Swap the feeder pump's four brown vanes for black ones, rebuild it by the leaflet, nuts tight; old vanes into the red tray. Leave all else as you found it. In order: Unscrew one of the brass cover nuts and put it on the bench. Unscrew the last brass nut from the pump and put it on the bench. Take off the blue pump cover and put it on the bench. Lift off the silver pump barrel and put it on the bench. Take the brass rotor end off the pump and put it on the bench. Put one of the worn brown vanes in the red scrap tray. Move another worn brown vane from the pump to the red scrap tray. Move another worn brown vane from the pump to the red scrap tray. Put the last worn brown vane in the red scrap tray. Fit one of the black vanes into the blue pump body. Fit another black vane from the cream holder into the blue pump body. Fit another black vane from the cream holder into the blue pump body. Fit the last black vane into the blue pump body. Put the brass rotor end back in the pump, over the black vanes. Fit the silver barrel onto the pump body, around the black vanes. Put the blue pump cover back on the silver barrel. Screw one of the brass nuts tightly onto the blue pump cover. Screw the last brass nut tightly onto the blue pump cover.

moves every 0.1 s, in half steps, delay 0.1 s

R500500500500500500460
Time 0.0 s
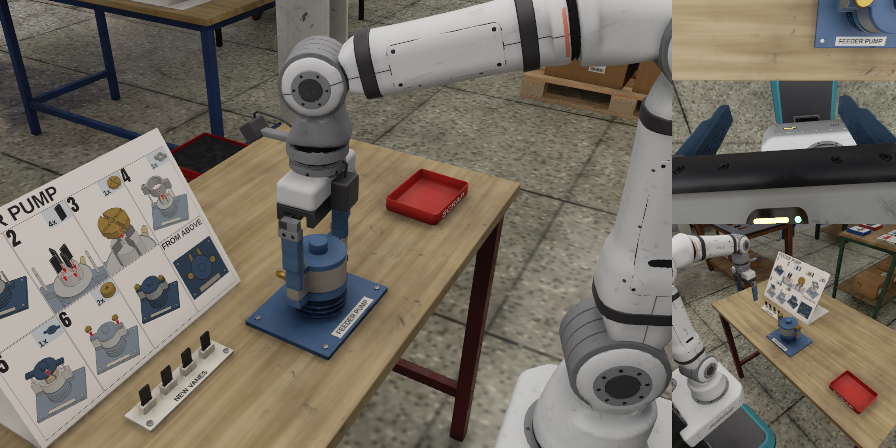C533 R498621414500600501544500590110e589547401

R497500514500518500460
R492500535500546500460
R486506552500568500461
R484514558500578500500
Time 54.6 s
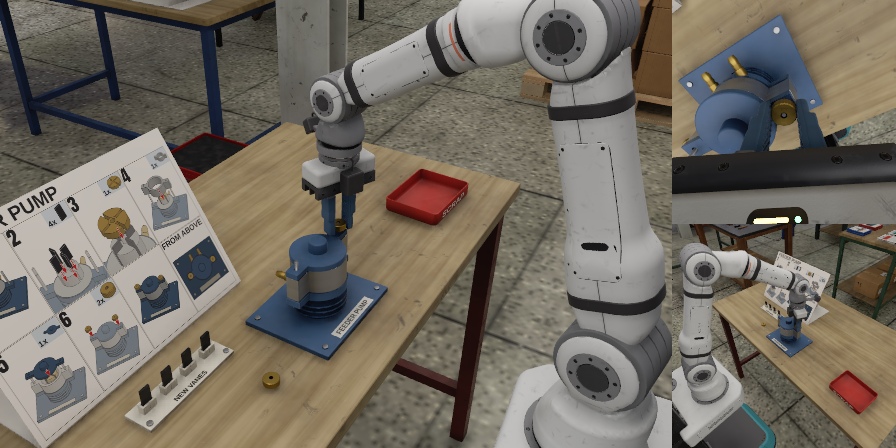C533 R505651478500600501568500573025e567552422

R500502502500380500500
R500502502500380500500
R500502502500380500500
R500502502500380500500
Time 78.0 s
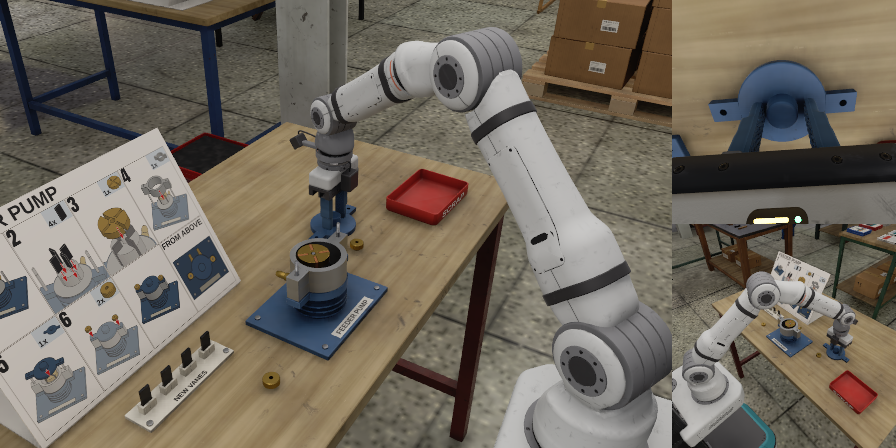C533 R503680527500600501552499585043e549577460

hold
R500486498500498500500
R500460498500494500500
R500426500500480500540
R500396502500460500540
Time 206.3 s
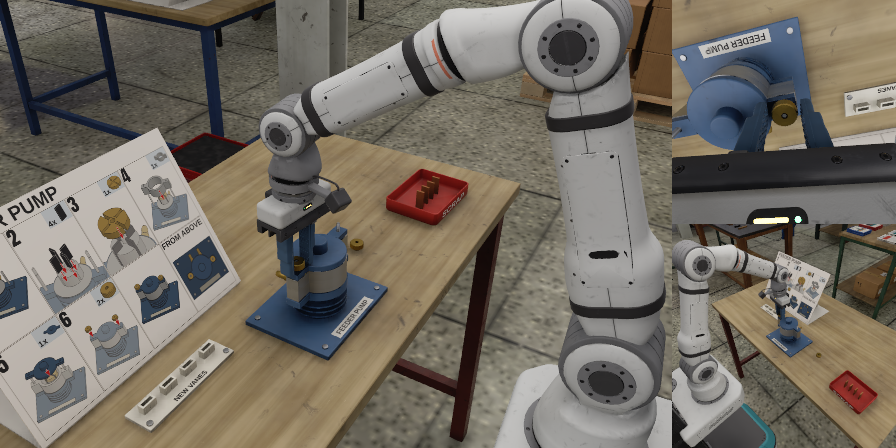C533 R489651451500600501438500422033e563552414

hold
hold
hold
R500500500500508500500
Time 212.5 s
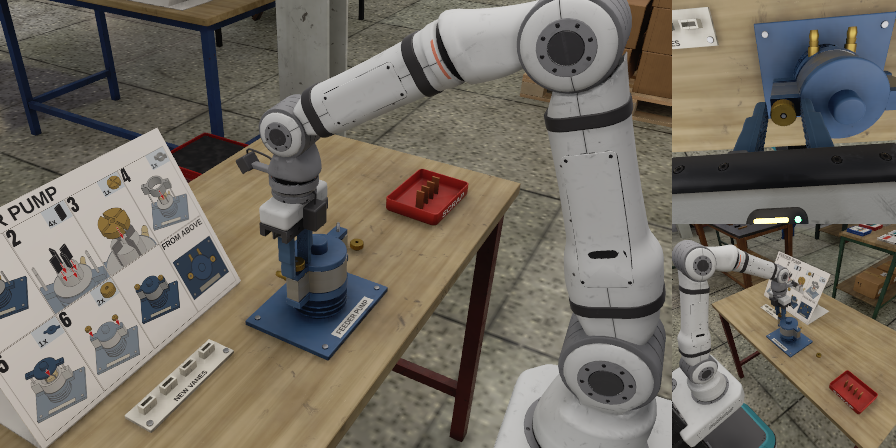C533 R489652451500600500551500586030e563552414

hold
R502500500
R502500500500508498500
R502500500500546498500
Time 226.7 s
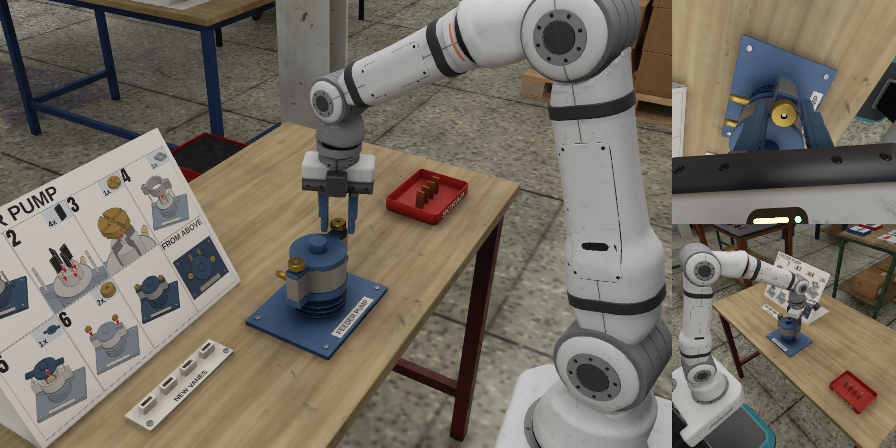C533 R505652478499600501600500510033e567552421

R500498500500382500500
R500500500500384500500
R502500500500384498500
R500500500500382500500
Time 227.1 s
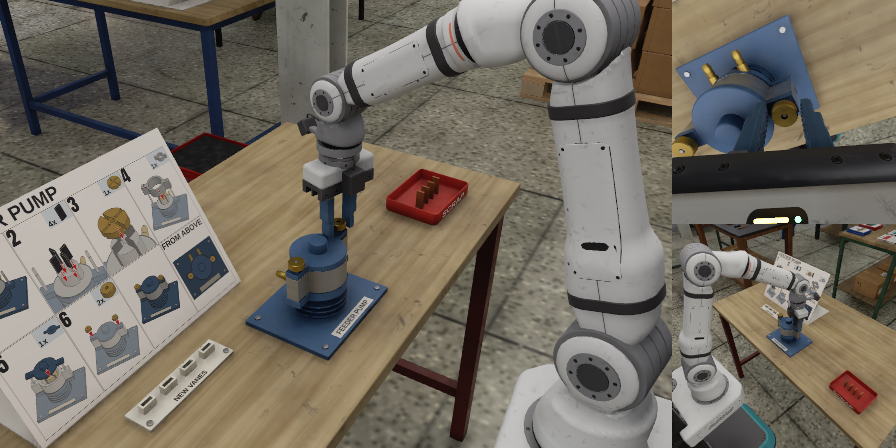C533 R505652478500600500560500580033e567552421

R500500500500382500500
R500500500500382500500
R500500500502382500500
R500500500502382500500
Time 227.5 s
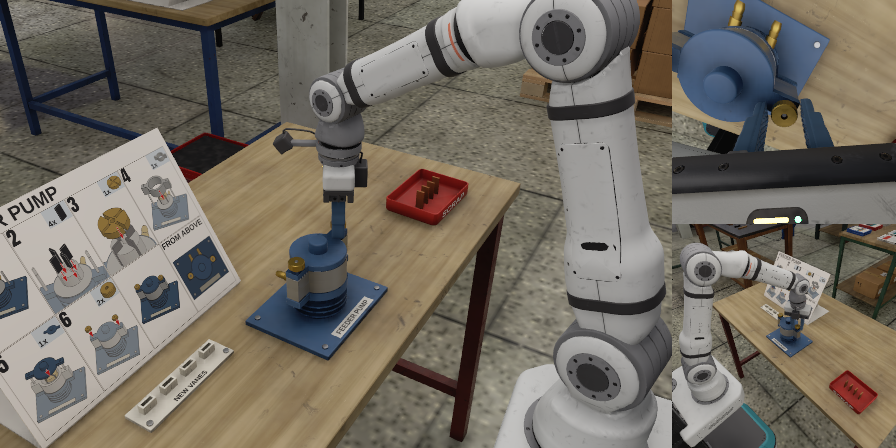C533 R505652478500600501480499598033e567552422

R500500500500382500500
R500500500500382500500
R500500500500382500500
R502498500500382500500
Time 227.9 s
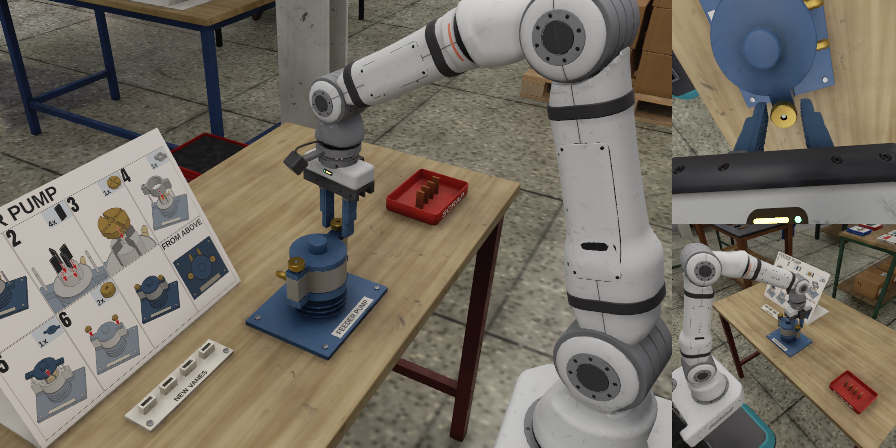C533 R505652478500600501414500551033e567552422

R500498500500382500500
R500500500500384500500
R500500500500384500500
R500500500500390500500
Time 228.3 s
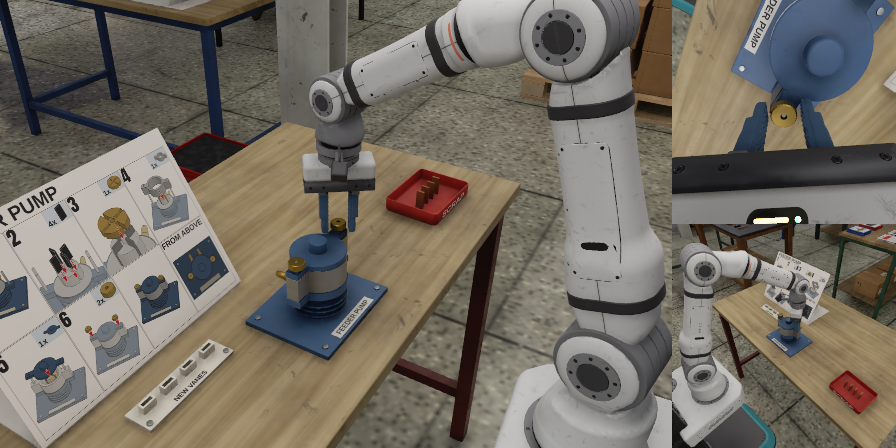C533 R505652478500600500404500471033e566552422

R500500500500428500500
R500500500500470500500
hold
R500500500500500502467
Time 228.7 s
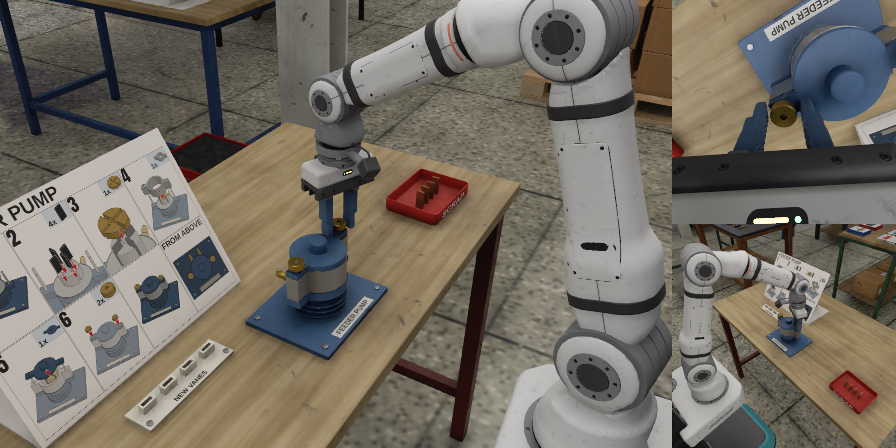C533 R505652478500600500419501441033e566552422

hold
hold
hold
R500498500500508500500
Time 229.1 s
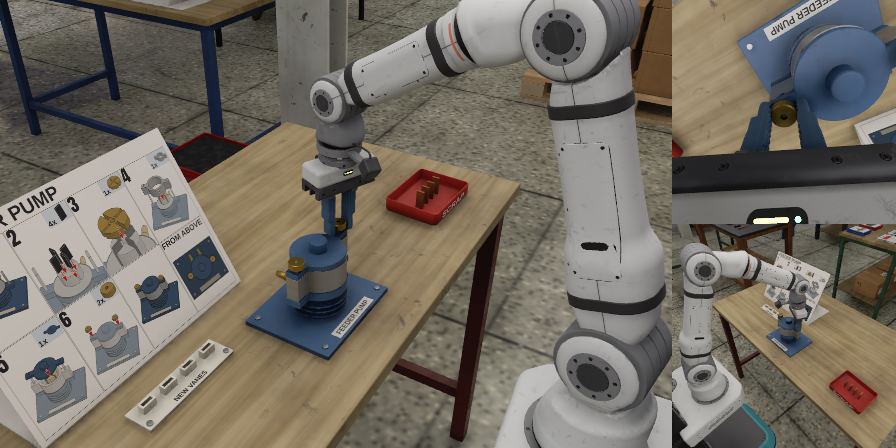C533 R505652478500600500419500442024e567552422

R500498500500548500500
R500498500500590500500
R500498500500612500500
R500498500500616500500
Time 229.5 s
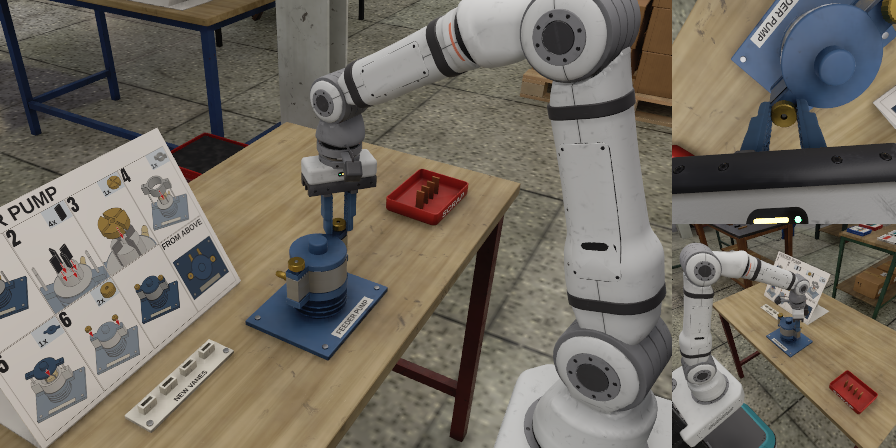C533 R505652478499600501401500490024e567552421

R500498500500618500500
R500498500500618500500
R500498500500618500500
R500498500498618500500
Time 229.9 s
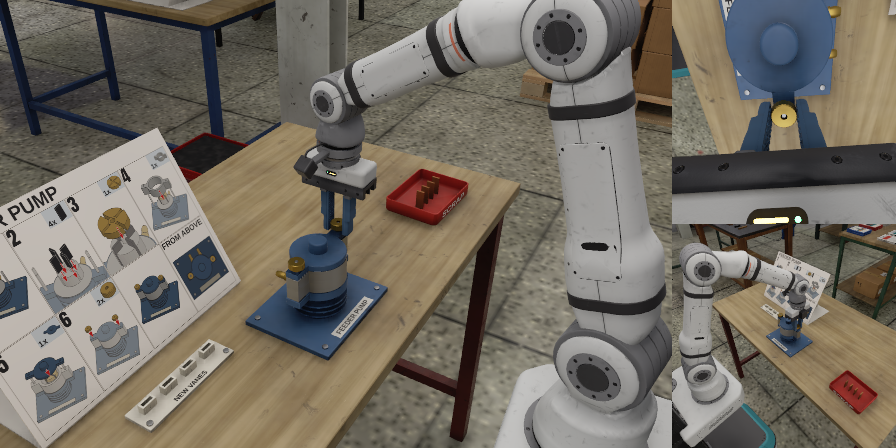C533 R505652478500600501426499567024e567552421

R500498500498618500500
R500498500500618500500
R500498500500618500500
R500498500500618500500
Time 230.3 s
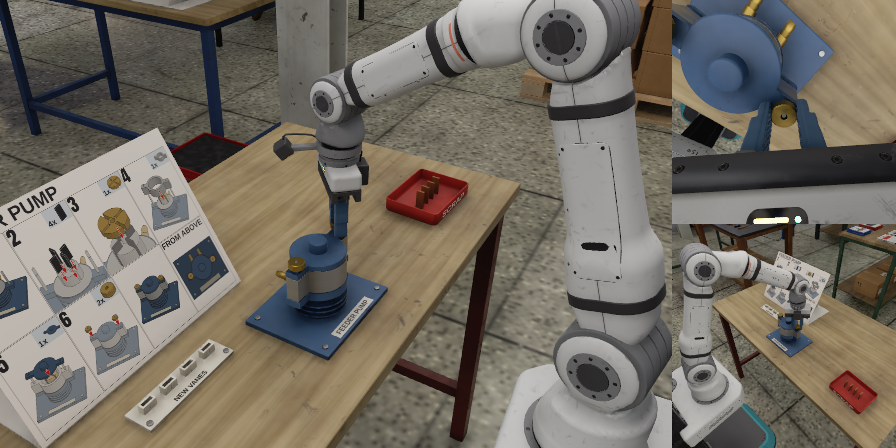C533 R505652478500600501500499600024e567552421

R500498500498618500500
R500498500498618500500
R500498500500618500500
R500498500500618500500
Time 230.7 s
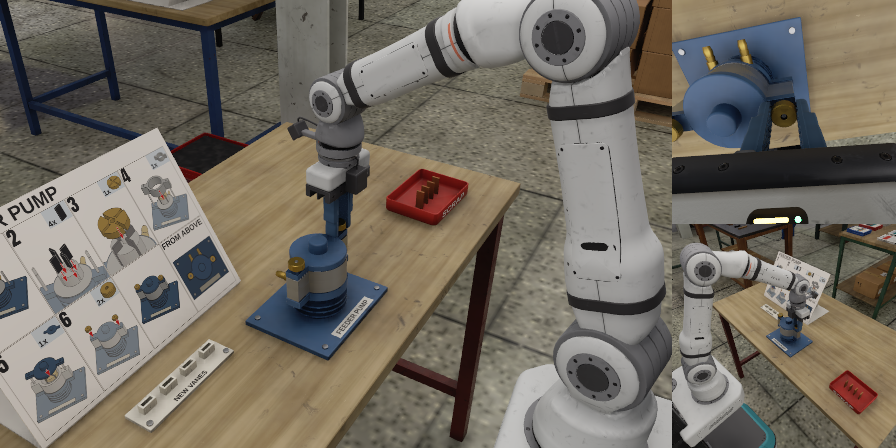C533 R505652478500600501574499567024e567552422

R500498500500618500500
R500498500500618500500
R500498500500618500500
R500498500500618500500
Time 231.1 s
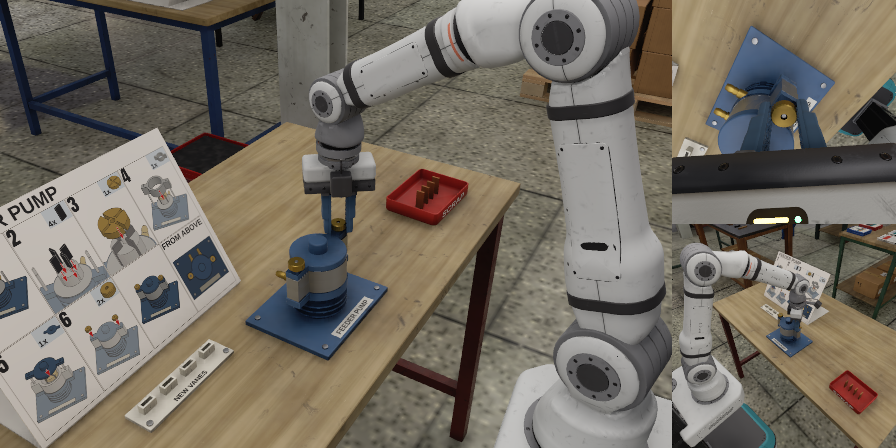C533 R505652478500600501599500489024e566552422

R500498500500618500500
R500498500500618500500
R500498500500618500500
R500498500500618500500
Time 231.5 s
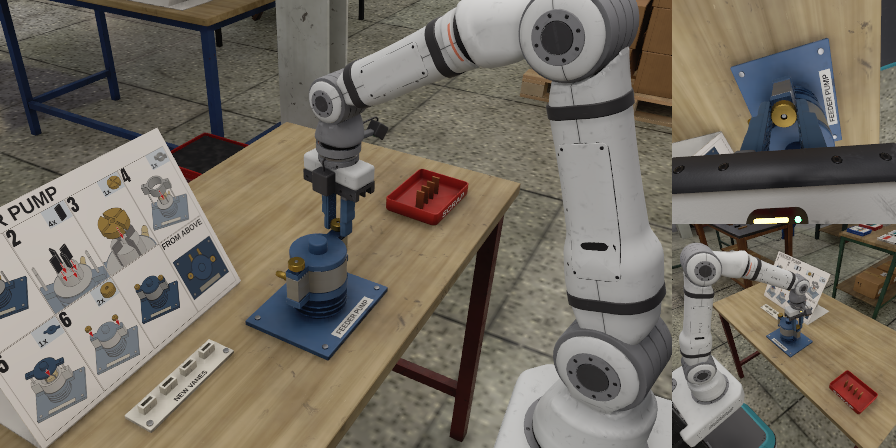C533 R505652478500600500559500419024e566552422

R500498500500618500500
R500498500500618500500
R500498500500618500500
R500498500500610500510
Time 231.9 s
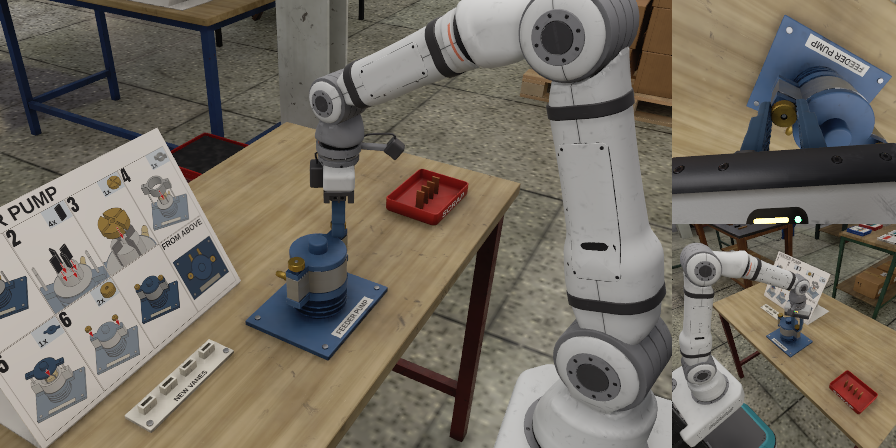C533 R505652478500600500479500402024e566552422

R500496500500572500509
hold
hold
hold
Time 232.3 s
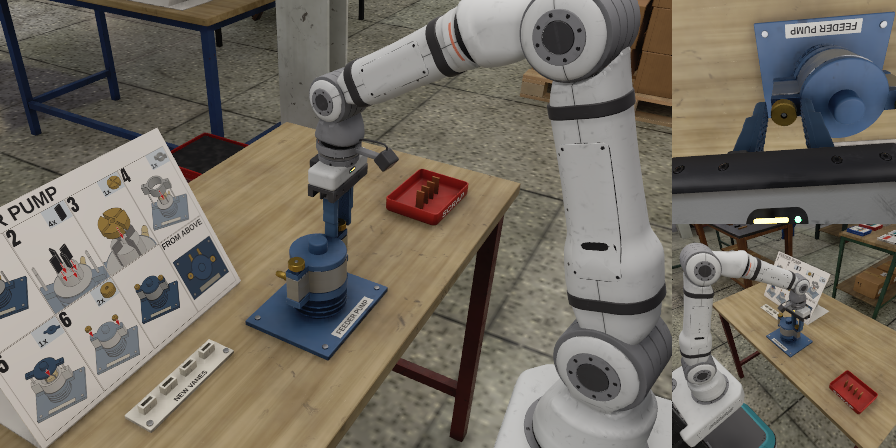C533 R505651478500600500450500414033e567552422

hold
R500500500500454500500
R500500500500408500500
R500500500500384500500
R500500500500382500500
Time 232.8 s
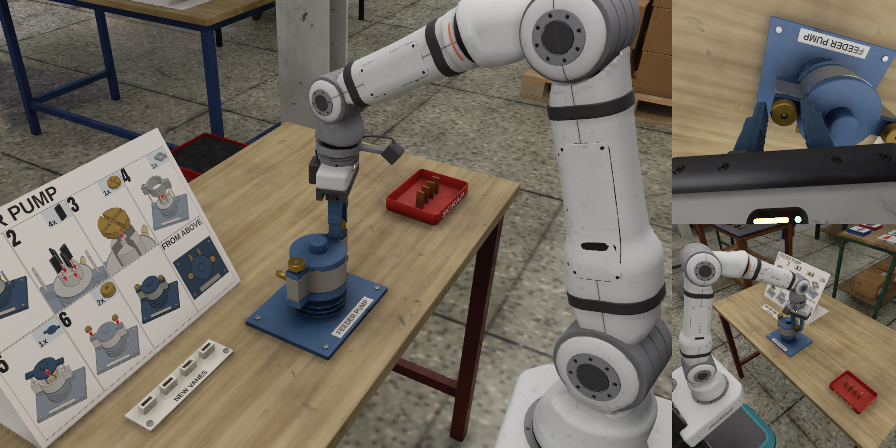C533 R505651478500600501499501400033e567552422

R500500500500382500500
R500500500500382500500
R500500498500382500500
R500500498500382500500
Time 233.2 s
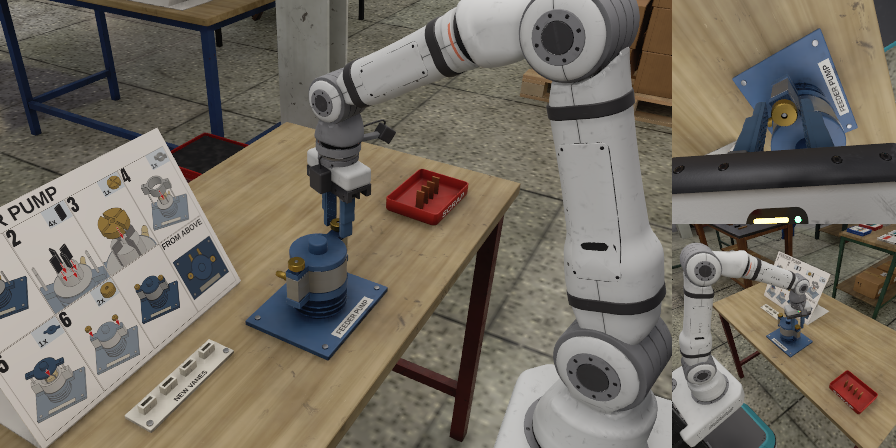C533 R505652478500600501574500432033e567552422

R500500500500382500500
R502500500500382500500
R502500500500382500500
R500498500500382500500
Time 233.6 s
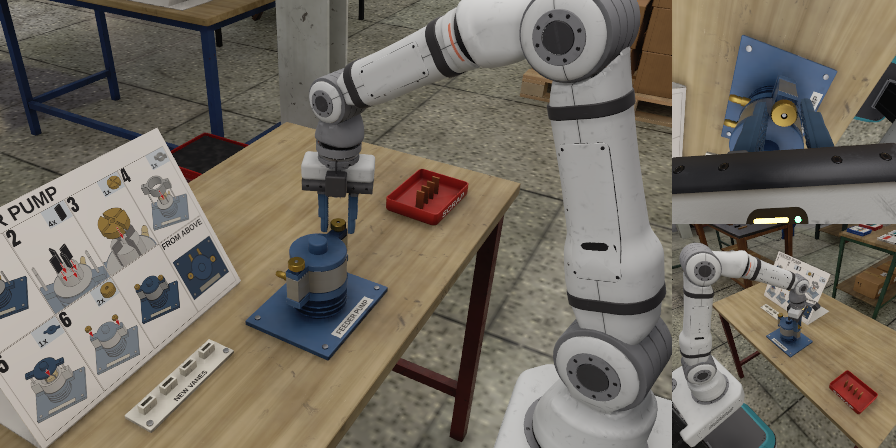C533 R505652478500600501600500510033e567552421

R500498500500382500500
R500500500500384500500
R500500500500384500500
R500500500500382500500
